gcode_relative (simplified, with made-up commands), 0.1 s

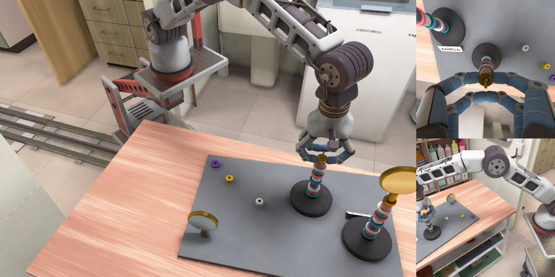R 999 -53 1022, 2 1 -100, -77 -64 -2, 16, tips 19 -15 129, 18 17 129, -18 5 129, -18 -5 129. Base. Camera 1229 -545 1607, -57 41 -71, 64 76 -7

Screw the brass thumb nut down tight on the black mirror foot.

G91 G1 X0.9 Y0.7 Z0.0 A-0.1 B0.1 C-3.1 S1.6
